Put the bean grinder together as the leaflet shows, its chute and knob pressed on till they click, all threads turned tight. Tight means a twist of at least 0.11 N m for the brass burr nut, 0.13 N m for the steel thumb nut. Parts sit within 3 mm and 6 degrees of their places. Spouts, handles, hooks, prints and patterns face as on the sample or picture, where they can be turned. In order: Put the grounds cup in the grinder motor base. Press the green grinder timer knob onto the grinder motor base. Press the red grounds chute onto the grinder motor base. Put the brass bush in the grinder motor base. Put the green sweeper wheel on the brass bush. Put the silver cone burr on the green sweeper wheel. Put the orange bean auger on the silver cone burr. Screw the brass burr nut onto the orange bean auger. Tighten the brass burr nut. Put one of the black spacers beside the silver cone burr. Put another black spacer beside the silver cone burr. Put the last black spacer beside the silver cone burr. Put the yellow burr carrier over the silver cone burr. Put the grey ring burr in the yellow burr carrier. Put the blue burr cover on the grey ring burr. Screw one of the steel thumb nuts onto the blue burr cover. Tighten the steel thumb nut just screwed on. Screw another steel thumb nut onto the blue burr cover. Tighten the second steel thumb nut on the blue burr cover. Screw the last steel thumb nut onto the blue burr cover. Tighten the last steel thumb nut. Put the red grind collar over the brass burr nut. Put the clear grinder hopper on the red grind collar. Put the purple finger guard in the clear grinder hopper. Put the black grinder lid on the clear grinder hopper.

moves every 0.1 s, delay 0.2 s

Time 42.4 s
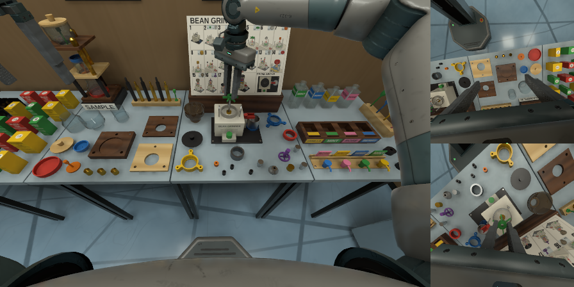C552 R514593380500600500429500571025e587522335 L396551336500600500400500499128e346517276

R501517499
R501523499
R501529499
R501531499
R501527499
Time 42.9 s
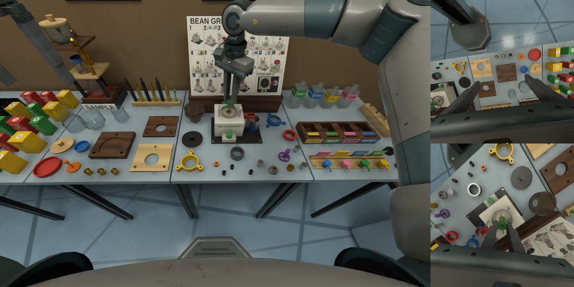C552 R514600380500600500429500571025e587525336 L396552336500600500400500499128e346517276

R501521499
hold
R501505498
hold
hold
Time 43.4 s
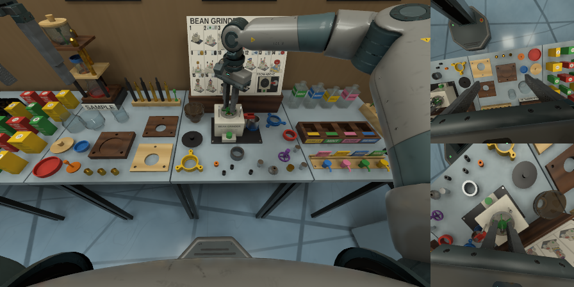C552 R514609380500600500429500571025e588530337 L396552336500600500400500499128e346517276

hold
R501499499500500500508
hold
hold
hold
R501498499
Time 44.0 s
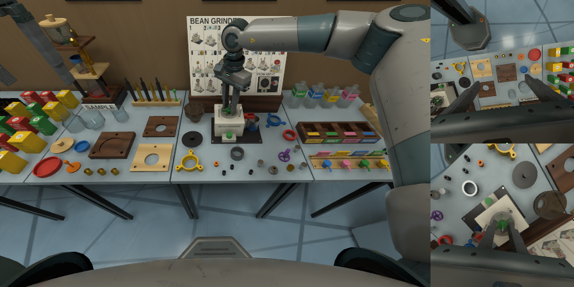C552 R514609380500600500429500571033e588530337 L396552336500600500400500499128e346517276

R501491499
R501481499
R502463498
R503449496
R509447488500499500500
R516457478500498500500e518475487
